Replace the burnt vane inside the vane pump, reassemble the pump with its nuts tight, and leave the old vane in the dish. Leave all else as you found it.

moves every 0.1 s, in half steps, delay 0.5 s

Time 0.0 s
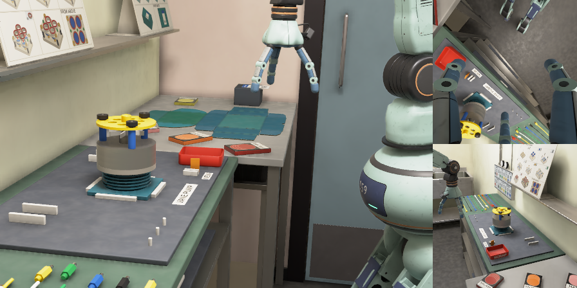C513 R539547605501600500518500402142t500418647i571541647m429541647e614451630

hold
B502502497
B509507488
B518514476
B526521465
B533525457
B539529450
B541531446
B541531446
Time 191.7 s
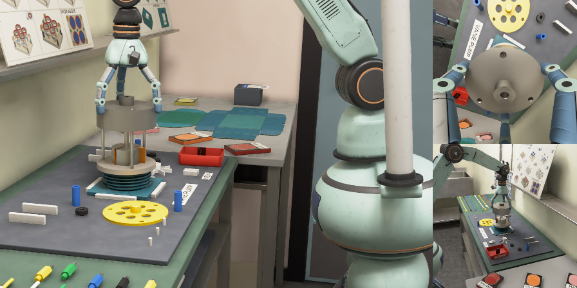C513 R451560589500600500402500520128t500427648i562536647m439536647e532468596

R502526499
R502514499
hold
hold
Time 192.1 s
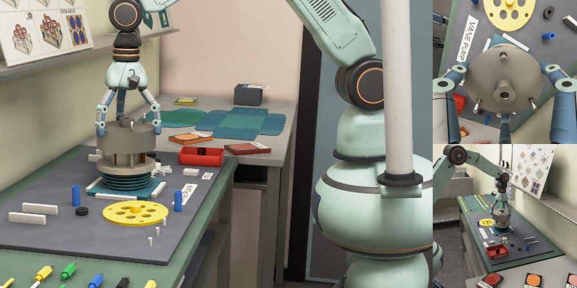C513 R451575588500600500402500520128t500427648i562536647m439536647e527472596

hold
R500492500
hold
hold
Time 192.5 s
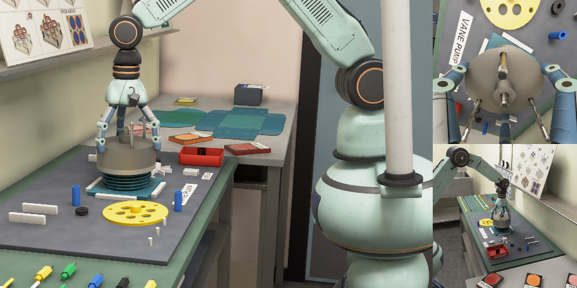C513 R451581588500600500402500520128t500427648i562536647m439536647e525473596

hold
R500504500t500524502i467482501m533482501
R502506499t500504501i494497501m506497501
Rt500498500i501501500m499501500
Rt500496500i503501500m497502500
Rt500492500i507503501m493504501
R501500502t500492499i508504500m492504500
R501486502t500495499i505503500m495502500
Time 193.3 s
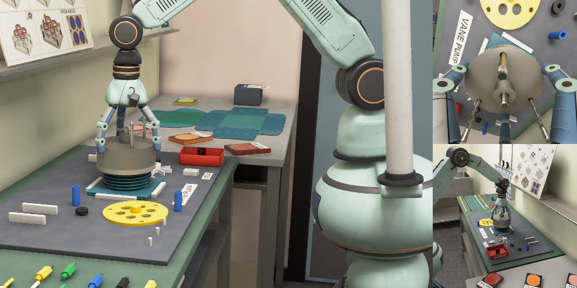C513 R451581588500600500402500520128t500427647i562536647m438536647e525473596

R500470500t500499500
R500448500t500501500m500499500
R500432500
R500422500
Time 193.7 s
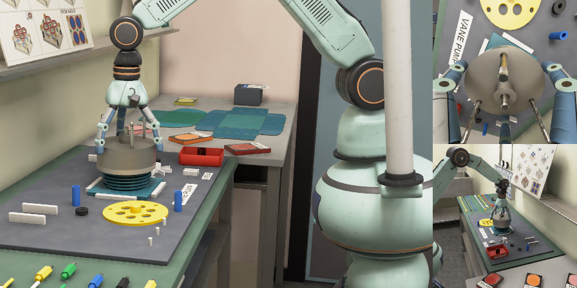C513 R451581588500600500402500520142t500420647i568539647m432540647e525474596

R500426500
R500442500
R500466500
R500484500
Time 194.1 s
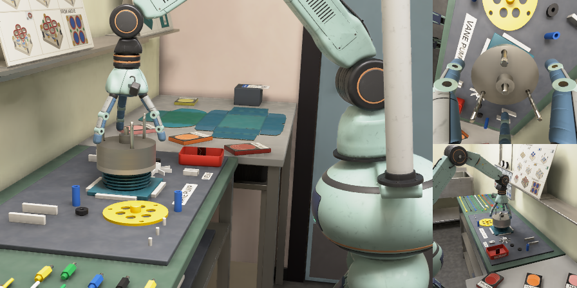C513 R451571589500600500402500520142t500418647i571541647m429541647e529470596

hold
hold
hold
hold
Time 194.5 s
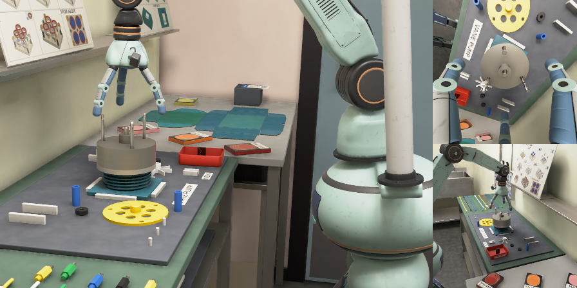C513 R451558589500600500402500520142t500418647i571541647m429541647e533467596

hold
R498502501
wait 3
Rt500504500i499499499m501500499
Rt500509502i491495502m509495502
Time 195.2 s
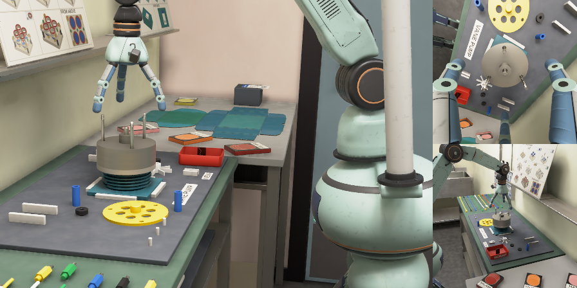C513 R451558589500600500402500519142t500418647i571541647m429541647e533467597

Rt500532507i479487506m522488506
Rt500532506i479487505m522487505
Rt500532503i478487503m522487503
Rt500519500i478488501m522487501
Rt500514498i478488499m520488499
Rt500510497i482490497m516491497
Rt500510496i488493497m511494497
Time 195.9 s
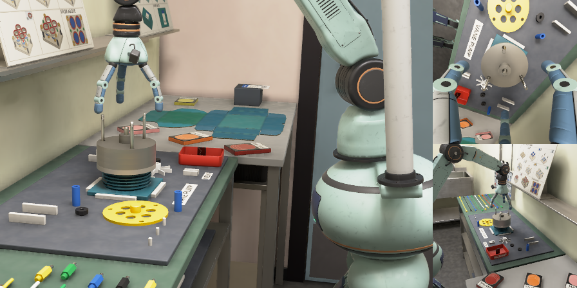C513 R451558589500600500402500520128t500429649i563537649m437536649e533467596

Rt500510495i492495496m508496496
Ri495497497m506496497
hold
R501500497t500502500i497498499m503498499
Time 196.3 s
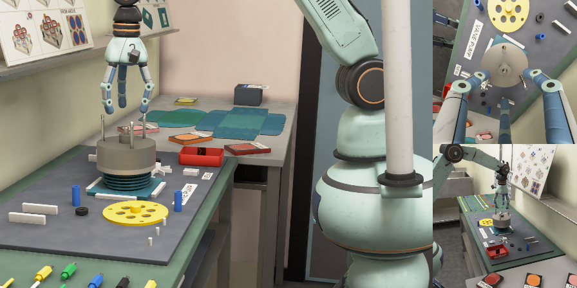C513 R451558589500600500402500519059t500464652i533519652m467519652e533467596

R509500489t500501500m502499499
R522498478
R538498460500510500500
R552496445500520500500
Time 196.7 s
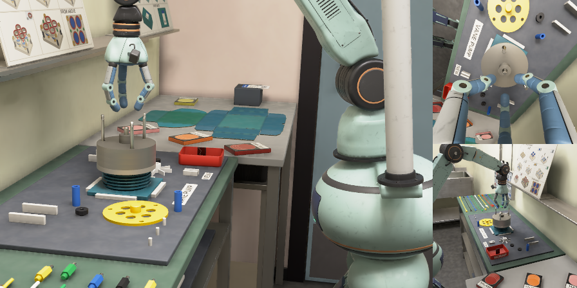C513 R451558589500600500402500519036t500475647i523513647m477513648e533467596

R562498433500532500500
R567498428500542500500
R562504433497544499500
R555512442497546499500
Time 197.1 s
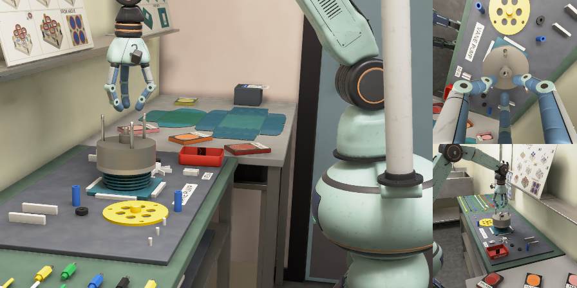C513 R453558586500600500402500519032t500476647i520512647m479512647e534466596

R548522448499546498500
R542534455500546500500
R536548461498546501500
R530560469497546499500
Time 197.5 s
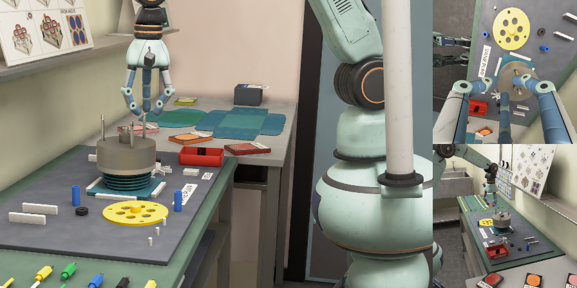C513 R466558573500600500409499541031t500476647i520512647m479512647e544461592

R522572476497546499500
R515582482498544501500
R511582490500536500500
R506576494500526500500
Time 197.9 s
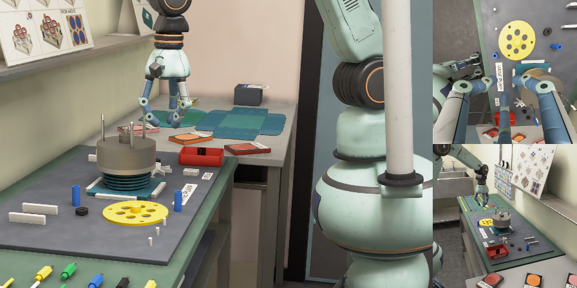C513 R477562561500600501428499570031t500476647i520512647m479512647e548459590

R501558497500514500500
R500536500
R501516502
hold
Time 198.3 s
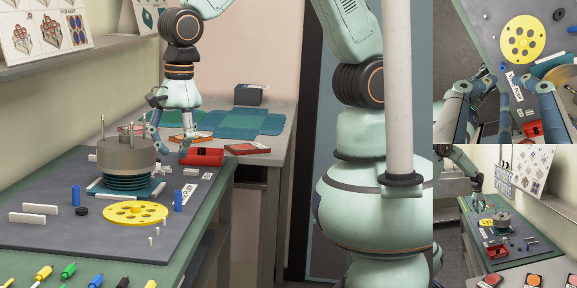C513 R482580555500600500459500591031t500476647i520512647m479512647e541463585

hold
hold
R500510500
R500522500
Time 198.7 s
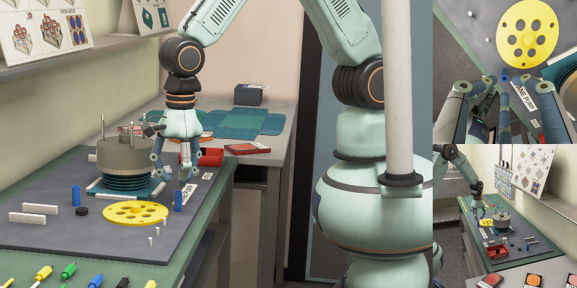C513 R483591555500600500468500595031t500476647i520512647m479512647e537466583

R499534498
R499538498498500501500
R500532500
R500520500
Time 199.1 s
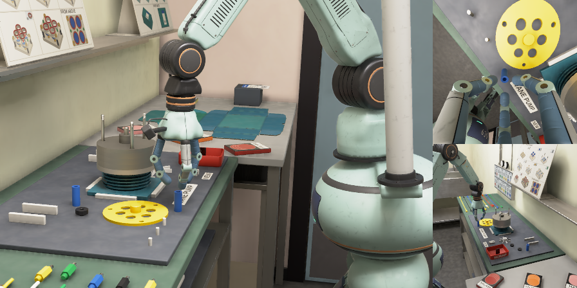C513 R483592555500600500468500595031t500476647i520512647m479512647e536466582

R500510500
hold
hold
hold
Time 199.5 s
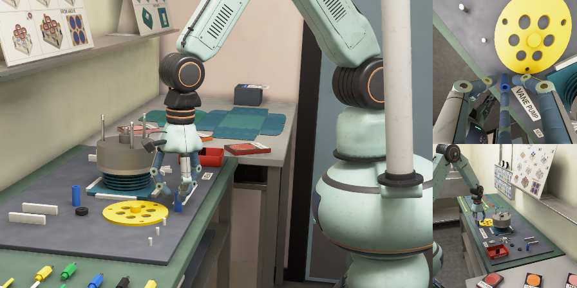C513 R483599555500600500468500595031t500476647i520512647m479512647e533469581

Rt500505500i496497500m504498500
hold
Rt500505500i495497500m504498500
Rt500505500i495498500m504498500
Rt500505500i495498500m504498500
Rt500505500i495497500m504497500
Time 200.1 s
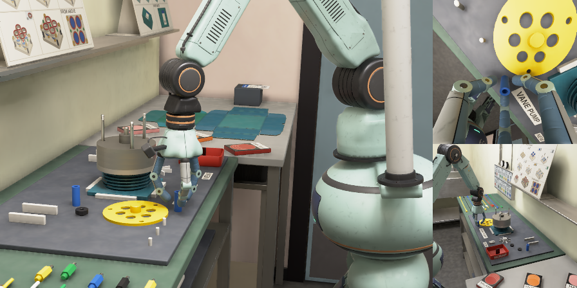C513 R483601555500600499467500595031t500477647i520512647m479512646e531470580

Rt500505500i495497500m504497500
Rt500500499i499499500m504497500
Rt500503498i496497497m504498498
R500498500t500507496i490494494m509495495
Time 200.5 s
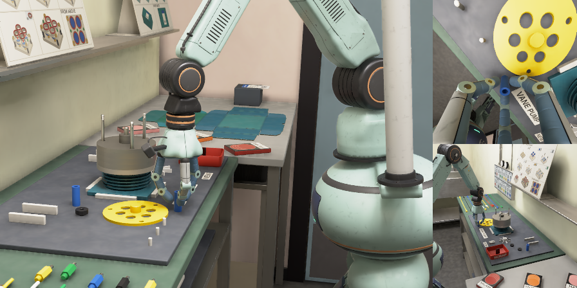C513 R483601555500600499467500595020t500482647i515509647m484510647e531470580

R500486500t500511495i487493492m511494493
R500468500t500509497i490495495m509495495
R500440500
R500418500m509495495
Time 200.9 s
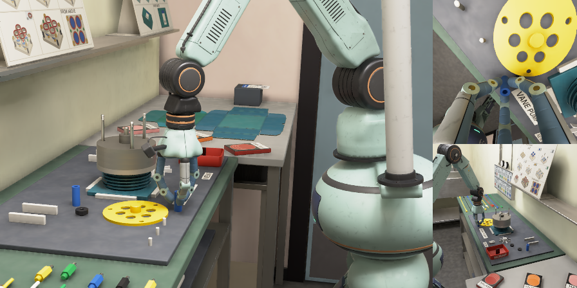C513 R483600555500600499467500595014t500486647i513507648m486508647e531470580

R499402503i490494495
R497396503t500509496i489493494m511494494
R490396508t500510495i487492493m512493493
R483402512t500511494i486492492m513492492
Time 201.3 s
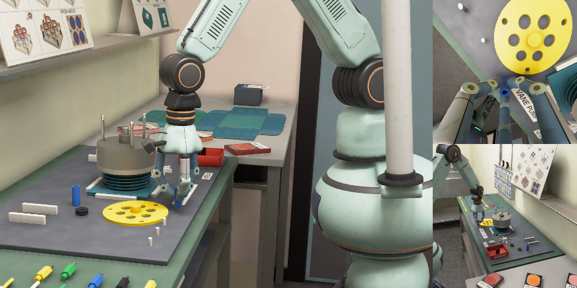C513 R483596555500600499468500595012t500487647i512507646m487507647e535467582

R475416519
R468430523
R457446531t500508496i488493493m511493494
R452466539502500499500t500509495i487492492m512493493
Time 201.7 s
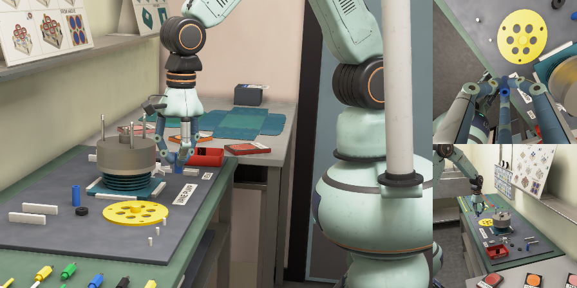C513 R483577555499600499467500595012t500487647i512507647m487507646e544461586

R440482547t500510495i486492492m513492492
R431492552t500507497i490494495m509495495
R433504551
R441510544
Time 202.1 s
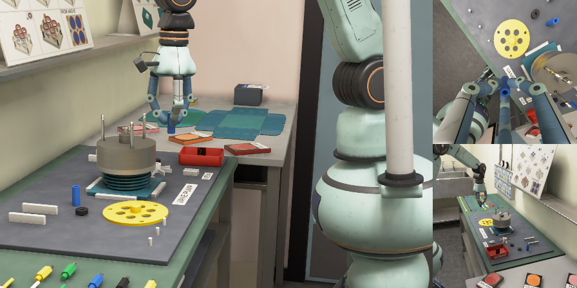C513 R478558559499600499467501595011t500487646i512507647m488507646e550458590

R463516529t500509496i489494494m510494494
R483520514t500508496i490495495m509495495
R495514504
hold
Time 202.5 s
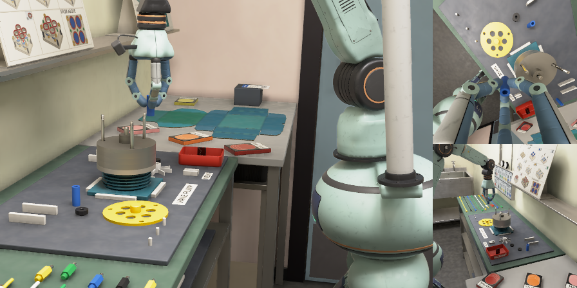C513 R463552570500600499467501595012t500487647i512507647m487507646e541462592

hold
hold
R500502500
R499504498
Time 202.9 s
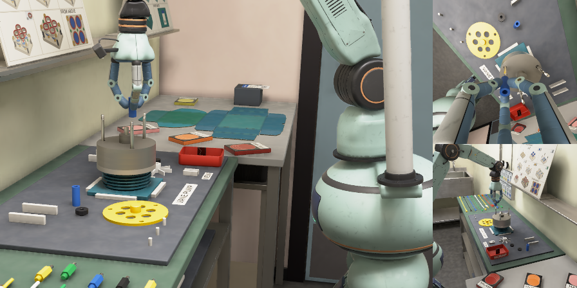C513 R456556575500600500467500595012t500487647i512507647m487507646e536465592

R499508496
R499510498
R500510500
R500508500
R500508500
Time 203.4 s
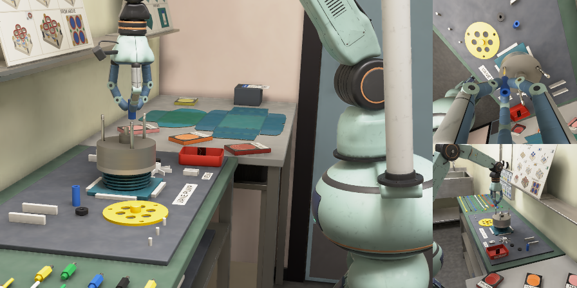C513 R456556575500600500467500595012t500487646i511507647m487507646e536465592

R500508500
R500506500
hold
hold
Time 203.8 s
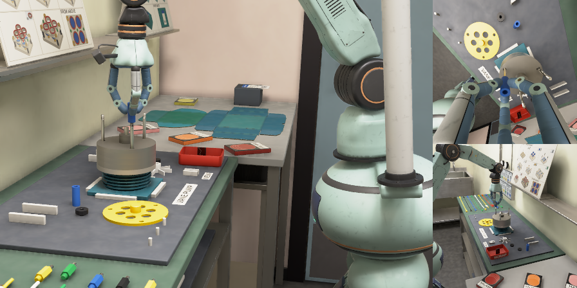C513 R456558575500600500467500595012t500487646i511507647m487507646e536465592

hold
R500510500
R500522500
R500536500
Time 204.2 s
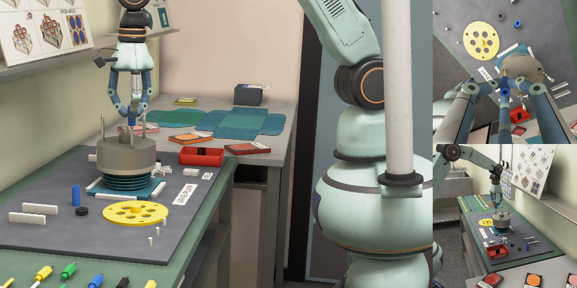C513 R456560575500600500467500595012t500487646i511507647m487507646e535466592

R500544500
R500540500
R500532500
R500524500
R500516500
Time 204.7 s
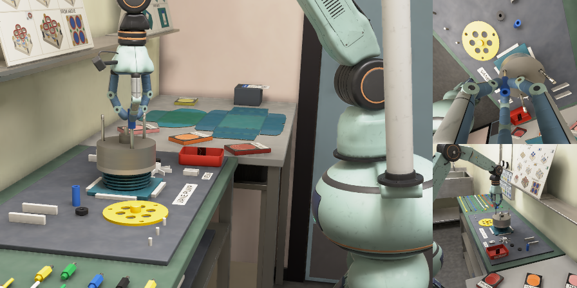C513 R456562575500600500467500595012t500487646i511507647m487508646e534466592

R500508500
hold
hold
Rt500505497i493495496m507496496
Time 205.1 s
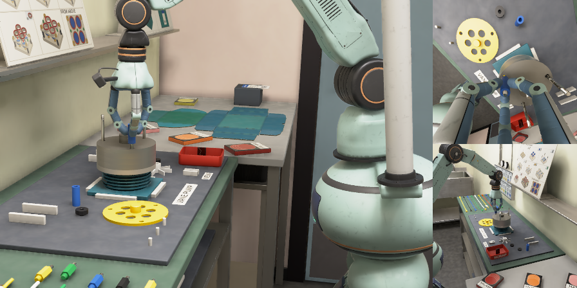C513 R456571575500600500467500595012t500487646i511507647m487508646e531469591

Rt500502499i498498499m503499499
Rt500499500i501501500m499501500
R499498498t500497500i503502500m497502500
R499486498t500495500i504503500m496502500
